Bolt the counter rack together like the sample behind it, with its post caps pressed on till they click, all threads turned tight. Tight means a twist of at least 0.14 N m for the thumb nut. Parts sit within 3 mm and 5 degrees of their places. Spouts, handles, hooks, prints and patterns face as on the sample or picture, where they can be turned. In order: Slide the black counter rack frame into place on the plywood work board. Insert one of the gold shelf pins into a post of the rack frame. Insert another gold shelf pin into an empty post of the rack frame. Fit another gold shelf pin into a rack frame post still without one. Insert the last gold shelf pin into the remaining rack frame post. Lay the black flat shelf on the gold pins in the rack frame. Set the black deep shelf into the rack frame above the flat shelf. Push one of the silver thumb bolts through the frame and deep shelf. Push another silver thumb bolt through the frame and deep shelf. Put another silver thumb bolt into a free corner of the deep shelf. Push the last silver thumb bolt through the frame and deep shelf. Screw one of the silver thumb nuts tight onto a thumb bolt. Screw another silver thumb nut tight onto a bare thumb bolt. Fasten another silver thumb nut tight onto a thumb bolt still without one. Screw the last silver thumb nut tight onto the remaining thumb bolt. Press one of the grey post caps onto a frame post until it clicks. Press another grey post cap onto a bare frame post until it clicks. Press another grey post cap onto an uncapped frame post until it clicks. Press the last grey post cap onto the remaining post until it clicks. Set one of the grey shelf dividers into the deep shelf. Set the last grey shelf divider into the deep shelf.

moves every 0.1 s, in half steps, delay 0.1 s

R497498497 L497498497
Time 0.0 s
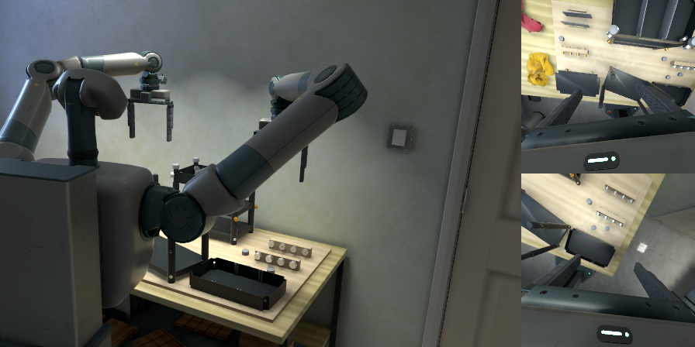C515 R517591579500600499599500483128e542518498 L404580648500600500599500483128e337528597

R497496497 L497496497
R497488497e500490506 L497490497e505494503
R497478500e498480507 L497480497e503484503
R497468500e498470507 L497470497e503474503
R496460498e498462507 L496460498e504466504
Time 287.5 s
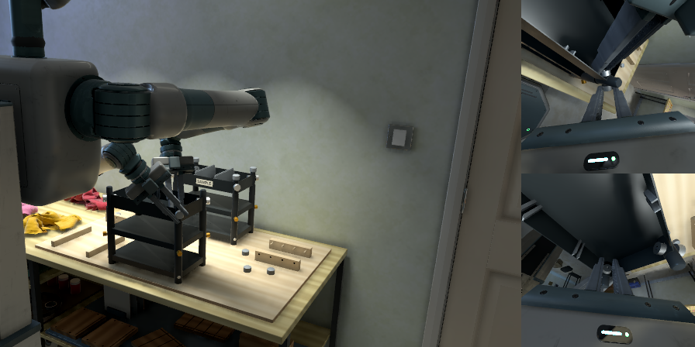C515 R440624581518587454593500536019e493537565 L446623570560576523571435528023e349595611

hold
hold
R499496496499500496510
R497496497499500496504
R496496501 L501500501500500503511
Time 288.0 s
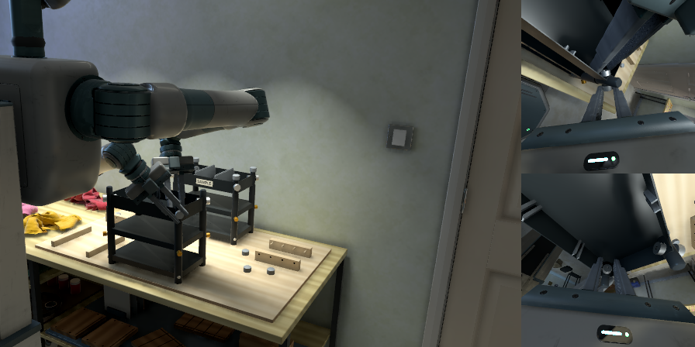C515 R440624581518587454593500536024e493537565 L446623570560576523571435528023e348595611

R496496504
R494494511 L499498499
R492490515 L493490493
R491484516 L488482487
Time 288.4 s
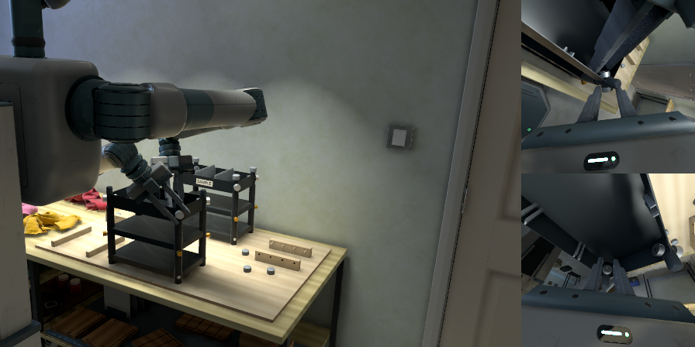C515 R440623583519586453593499536023e491537566 L447623570559577523572436528034e349595611

R490476522 L483474481
R492468524503500500500 L480466478
R503462521510496505500 L486454475497498505500
R519456515516492509500e537460475 L494440476494496514500e562466501
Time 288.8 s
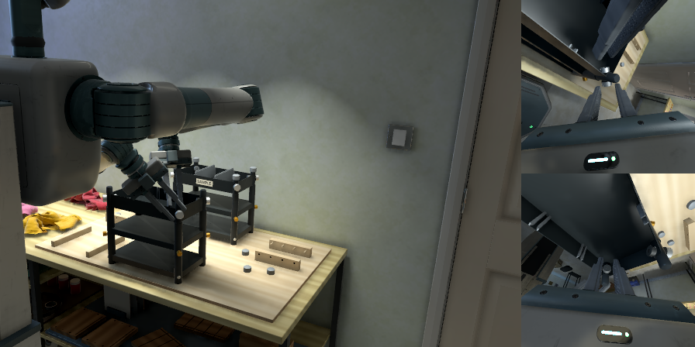C515 R438619587519587454593499536023e489535568 L444618567559577523572436528034e350594611

R551454508525486515500e572454446 L497412479489494523500e591440502
R579456507531484520500 L491384484486494532500e601400517
R602474508533484522500 L475370499484494533500e578356542
R613496515531484520500 L455372519484494533500e535318568
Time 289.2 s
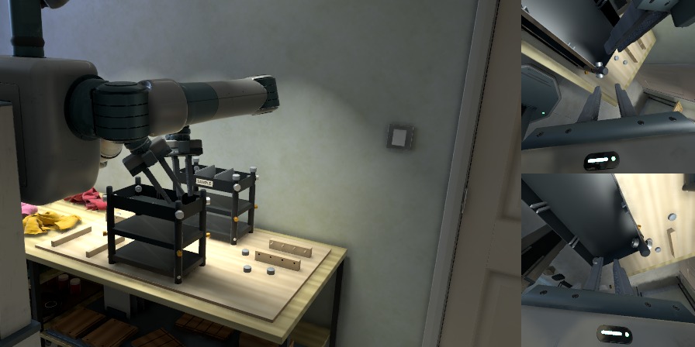C515 R447612589513594469590502544023e499527560 L443603564547586518579449535034e364585611

R617530519527484516500 L427386544486492532500e476294586
R615558523526486511514 L403402566486492532500e417286593
R609586523522488510500 L384424583486492529500e367298585
R601606522519490507500 L373444592486494526500e335338568
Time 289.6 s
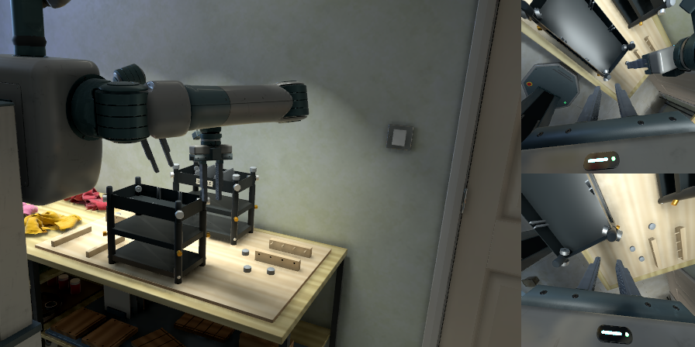C515 R468618594505599487585503552037e517529542 L430584572529595512585468542034e364552625

R591620518517492507500 L369466596487494522500e320406548
R581628516514494504500 L366484599490494519500
R571636514511496503500 L366506599492496518500
R563638510510496502500 L366516599493496517500
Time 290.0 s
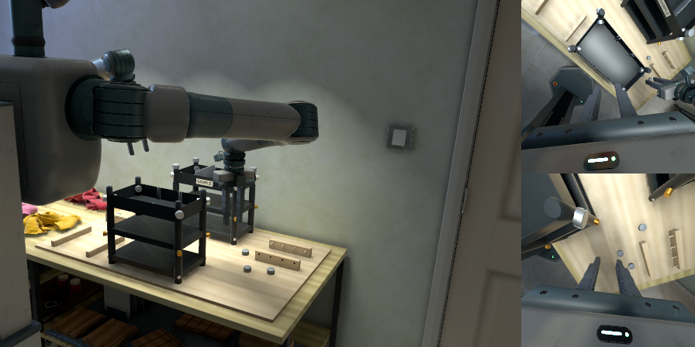C515 R485639597501600496583502556037e524541532 L407578589516598506587483546034e335531634

R553640509e487576498 L366530596494496514500
R546634507506498500500 L368540592495496512500
R532610506 L369548588497498511500
R521580503 L371556587498498510500
